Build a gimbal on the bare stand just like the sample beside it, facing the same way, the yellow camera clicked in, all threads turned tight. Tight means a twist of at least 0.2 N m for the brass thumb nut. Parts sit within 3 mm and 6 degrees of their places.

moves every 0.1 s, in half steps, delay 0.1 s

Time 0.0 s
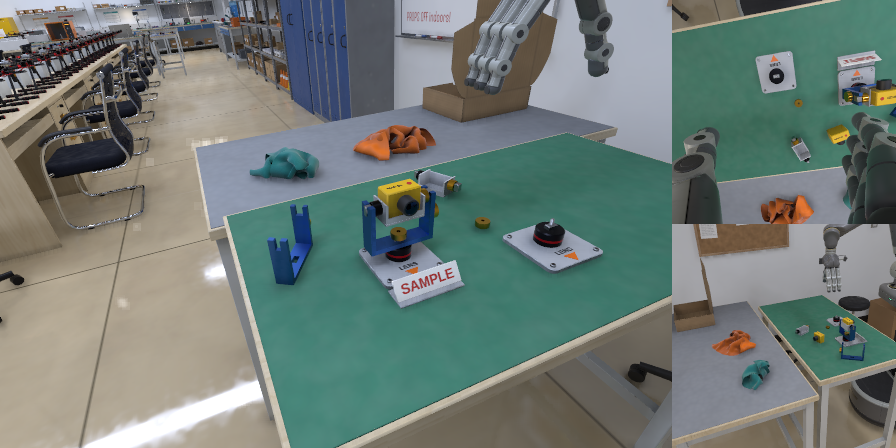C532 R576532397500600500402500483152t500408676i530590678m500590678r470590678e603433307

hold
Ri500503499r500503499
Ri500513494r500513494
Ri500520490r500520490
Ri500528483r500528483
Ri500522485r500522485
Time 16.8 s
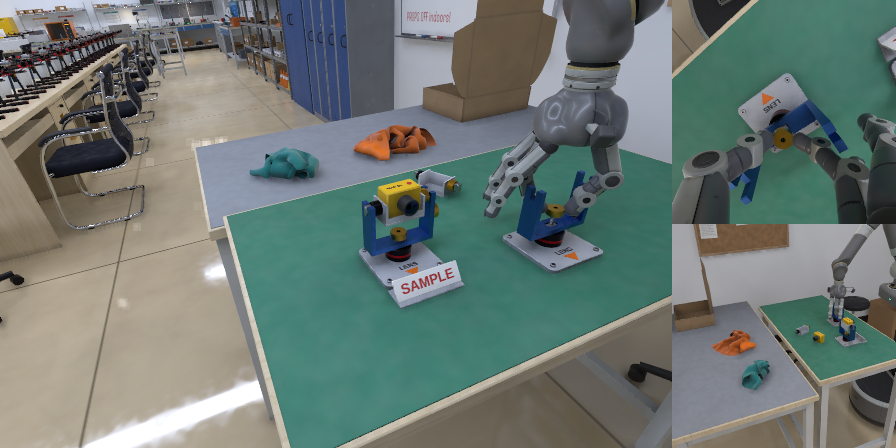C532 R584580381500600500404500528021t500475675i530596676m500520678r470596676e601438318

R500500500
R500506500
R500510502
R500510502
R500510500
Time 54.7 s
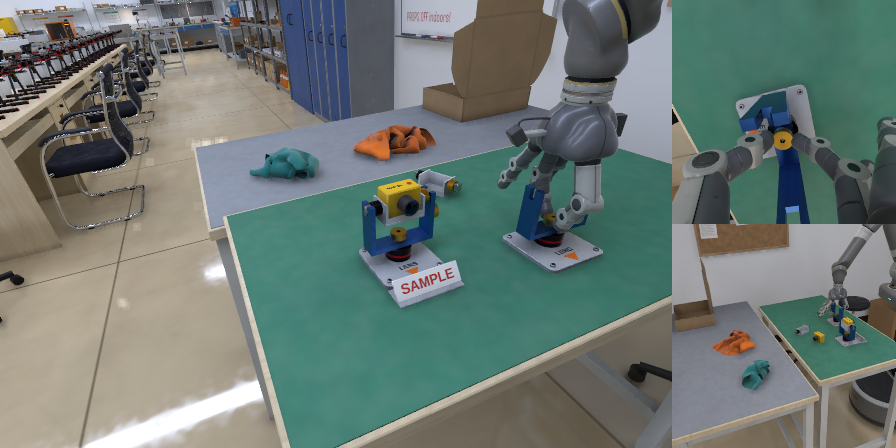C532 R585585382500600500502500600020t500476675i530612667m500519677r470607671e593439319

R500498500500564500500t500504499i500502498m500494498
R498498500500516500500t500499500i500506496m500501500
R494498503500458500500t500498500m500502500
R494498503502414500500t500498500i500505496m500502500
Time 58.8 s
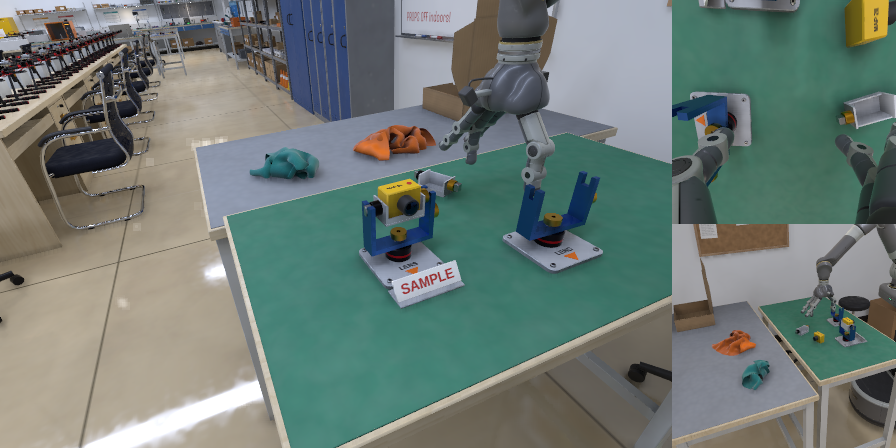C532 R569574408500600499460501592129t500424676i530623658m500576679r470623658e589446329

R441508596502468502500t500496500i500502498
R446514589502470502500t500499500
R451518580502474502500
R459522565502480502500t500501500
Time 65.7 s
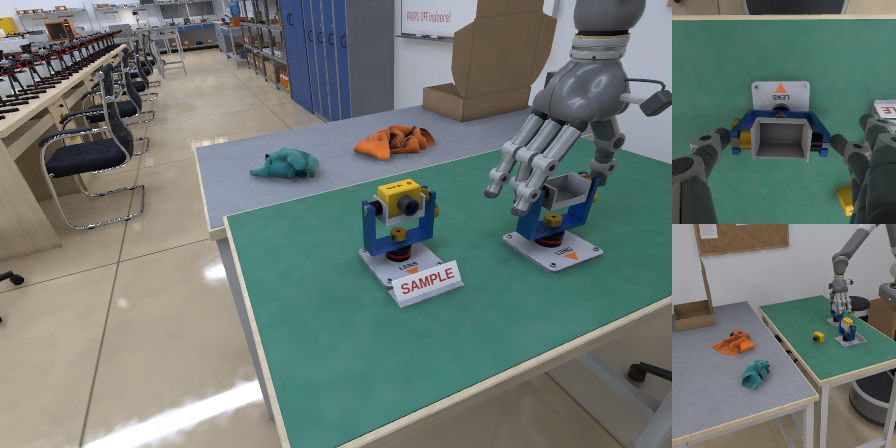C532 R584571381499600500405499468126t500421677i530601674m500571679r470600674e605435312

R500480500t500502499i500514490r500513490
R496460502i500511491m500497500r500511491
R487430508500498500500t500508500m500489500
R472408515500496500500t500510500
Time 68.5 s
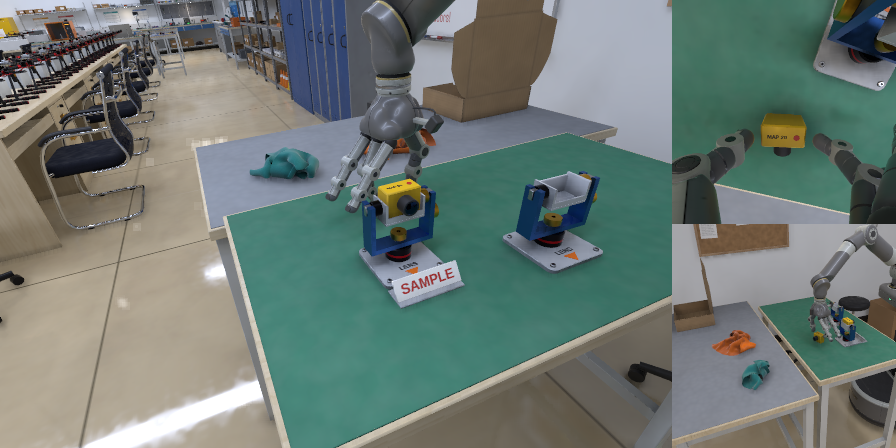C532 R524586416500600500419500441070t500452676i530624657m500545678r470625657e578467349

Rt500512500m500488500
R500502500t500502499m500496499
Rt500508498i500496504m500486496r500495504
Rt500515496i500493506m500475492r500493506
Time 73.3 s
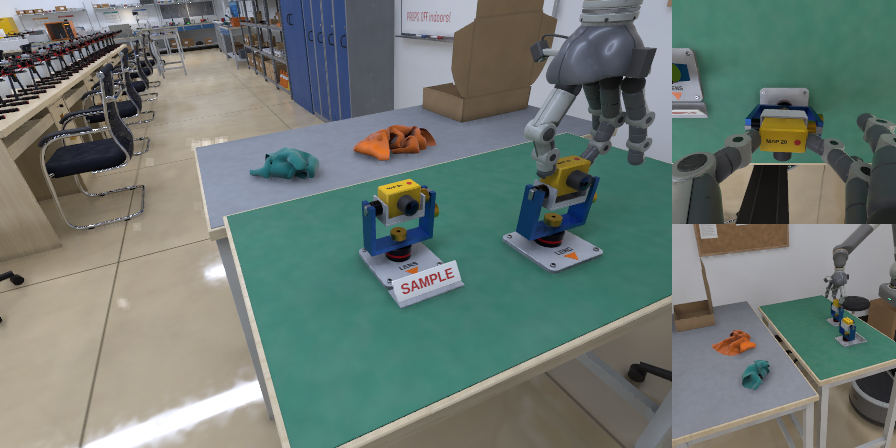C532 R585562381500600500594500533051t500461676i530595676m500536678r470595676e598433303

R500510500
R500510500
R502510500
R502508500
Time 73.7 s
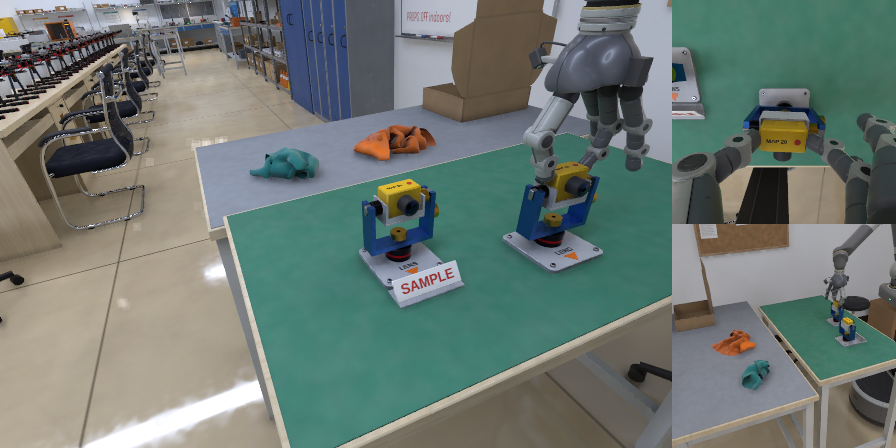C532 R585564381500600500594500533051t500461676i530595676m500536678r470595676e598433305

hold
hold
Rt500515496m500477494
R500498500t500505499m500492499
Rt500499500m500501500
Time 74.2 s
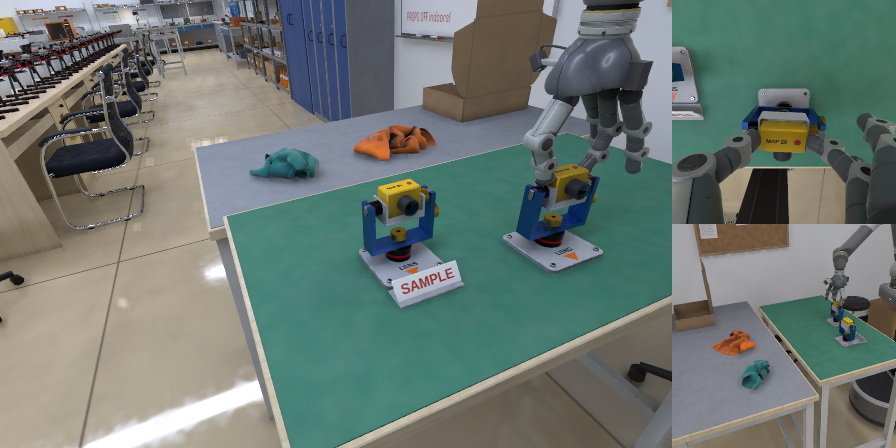C532 R585565381500600500594500533052t500461676i530595676m500536678r470595676e597433305

R500496500t500498500m500502500
R500490502t500497500m500503500
R500482502t500496500m500503500
R502478502t500495500i500513493m500505500r500515492
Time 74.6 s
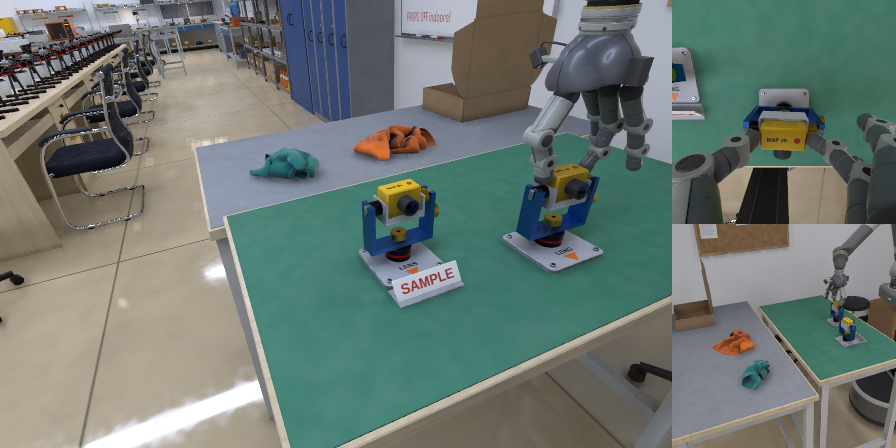C532 R585563381500600500594500533058t500458676i530595676m500539678r470595676e598433305

R502480500t500504500i500530481m500495500r500530480
R500486500t500512500m500488500r500527482
R498492500t500512500
R500496500t500512500m500488500
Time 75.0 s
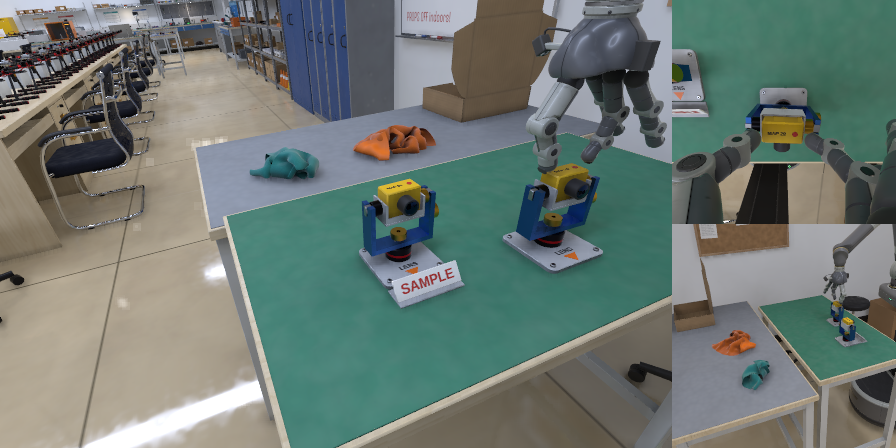C532 R585559381500600500594500533048t500462676i530622659m500533678r470622659e599432302

R500498500t500512500m500489500
Rt500511500m500495500
Rt500505500m500495500
Rt500501500m500498500
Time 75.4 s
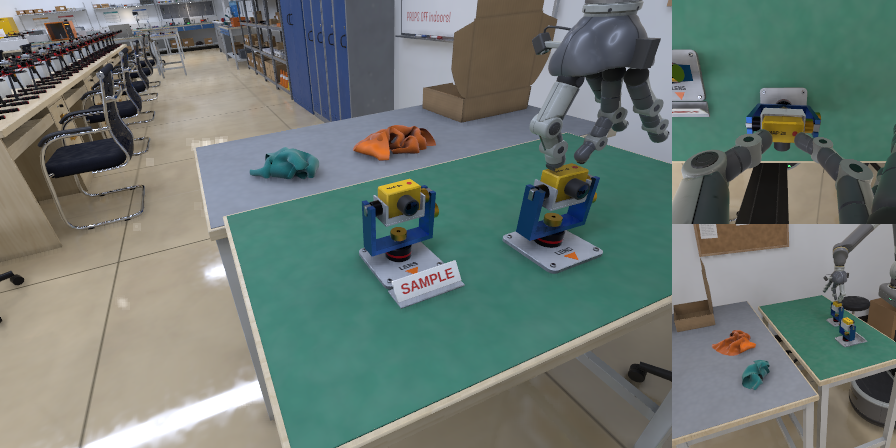C532 R585559381500600500594500533026t500473676i530625657m500523678r470625657e599432302

R500502500t500504498i500498502m500490497r500498501
Rt500502500i500500499m500499500r500499500
R500502500t500505499i500498502m500493498r500499501
R500504500t500500501i500501499m500503501r500502498
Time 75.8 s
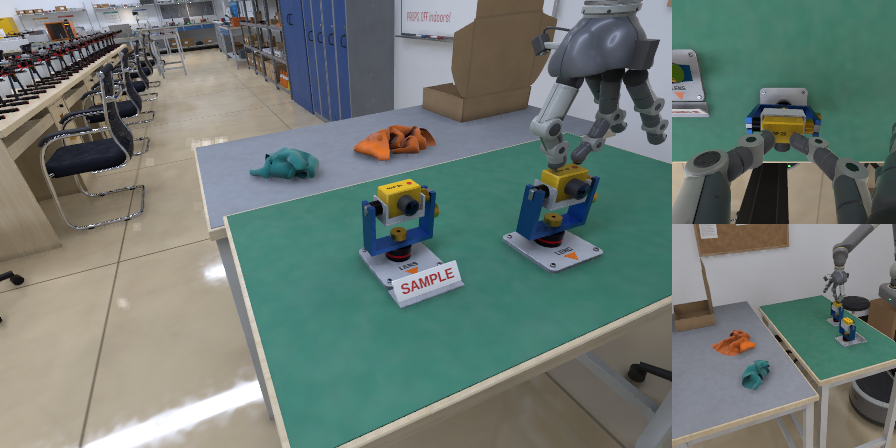C532 R585559382500600500594500533017t500477675i530623658m500518677r470623658e599432302

R500506500m500503501r500501499
R500508500
R500510500i500502498r500504496
R502510498r500505496
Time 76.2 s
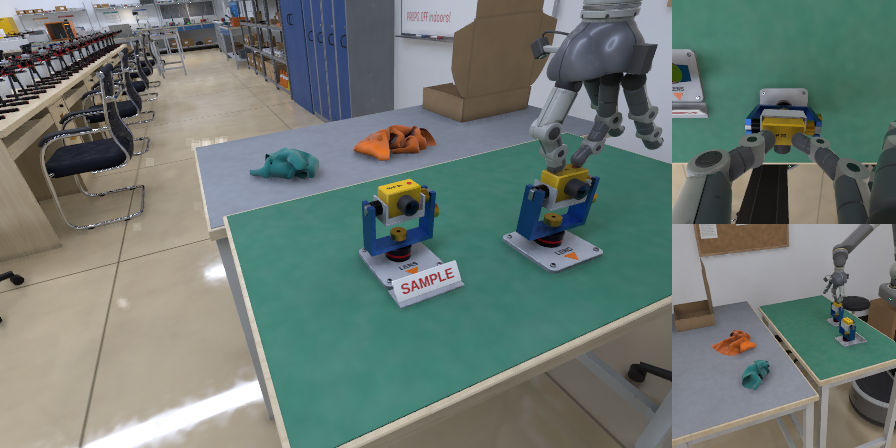C532 R585560382500600500594500533018t500478676i530622659m500520678r470620661e599433303

R502514500
R502516500
R502518500m500502501r500501499
R500518498
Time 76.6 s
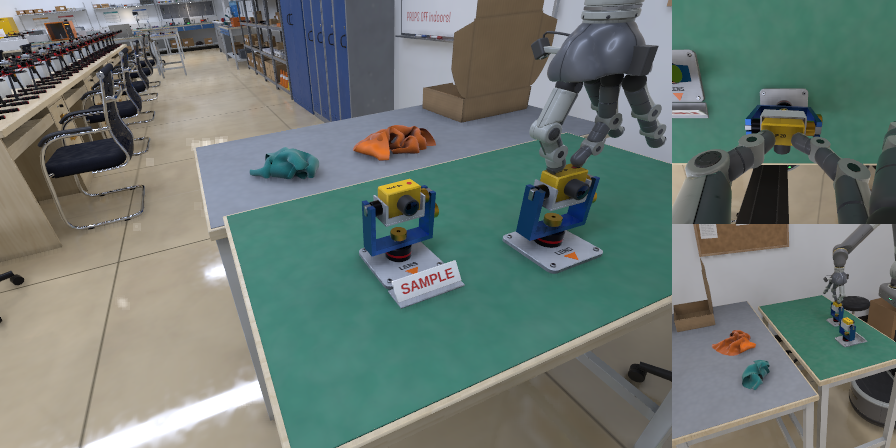C532 R585561382499600500594501533018t500477676i530622659m500519677r470625657e598433303

hold
R502518500t500501500i500502498m500498500r500499501
Rt500504499i500499500m500492498r500496503
R502514500t500508498i500495504m500487496r500493506
R502498500t500510497i500493506m500484494r500493506
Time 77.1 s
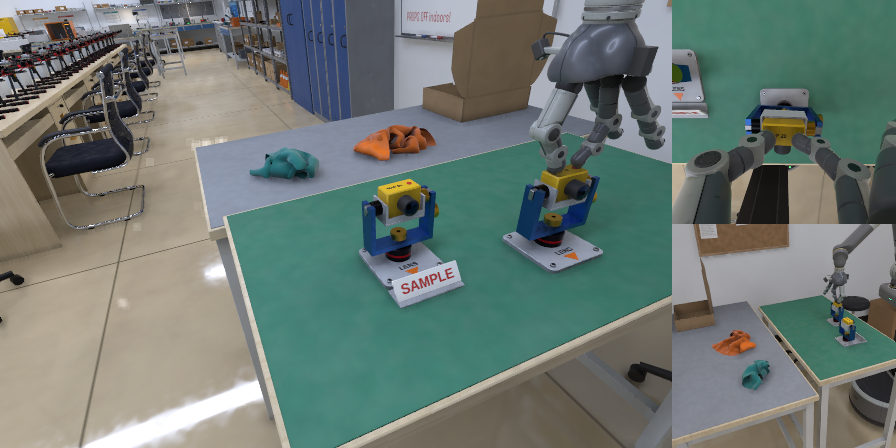C532 R585561381499600500594501533015t500479675i530619662m500517676r470622659e598433304

R504476500i500497502m500490496r500494505
R502436500t500495500i500502499m500506501r500498501
R500408498t500475504i500507494m500529506r500504496
R500408500t500466503i500510491m500542505r500509493
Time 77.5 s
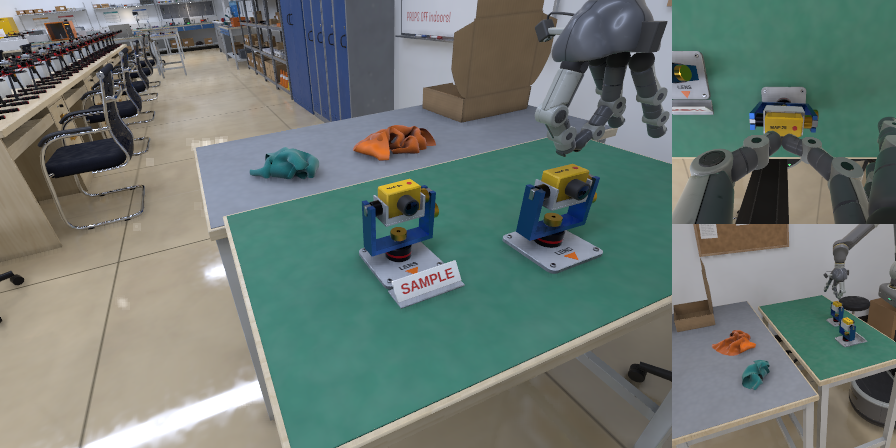C532 R585552381499600500595500533004t500483673i530615665m500510674r470616664e600432300

R500422502t500469502i500509493m500535503
R498444500t500480500
R498464500
R500484500
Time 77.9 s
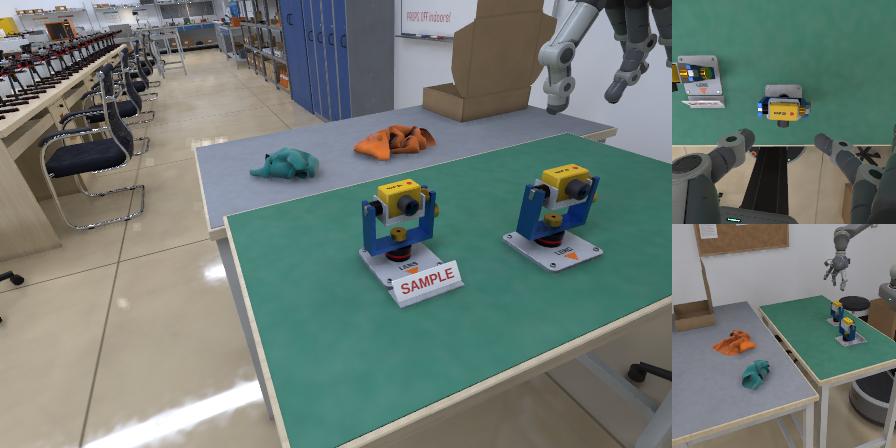C532 R585537381500600501595500533075t500450676i530625657m500549678r470624657e605430292

hold
R500500500
hold
hold
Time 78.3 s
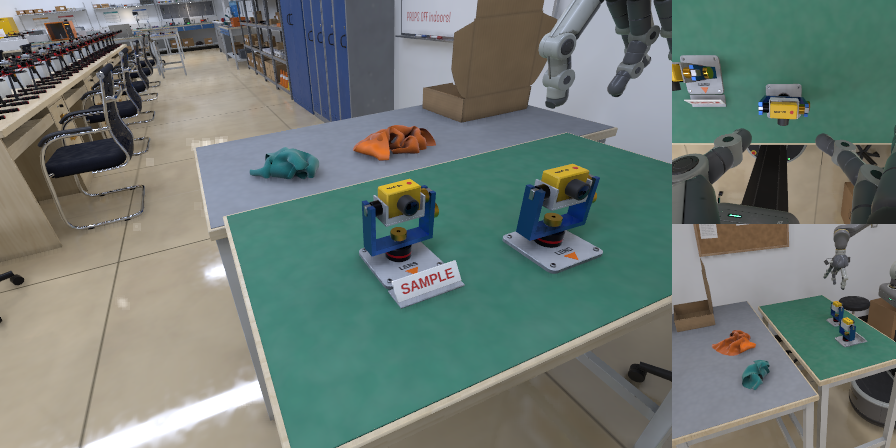C532 R585535381500600500594500533079t500448676i530625657m500550678r470624657e605430291

hold
hold
hold
hold
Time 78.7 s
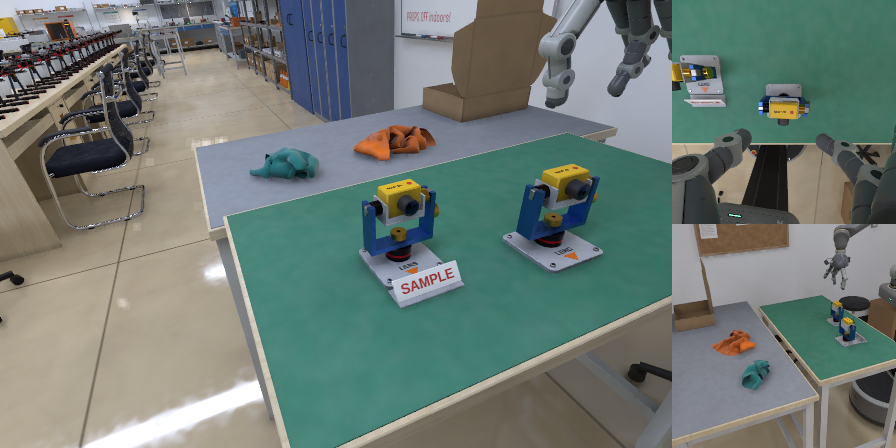C532 R585536381500600500594500533079t500448676i530625657m500550678r470624657e605430292

done
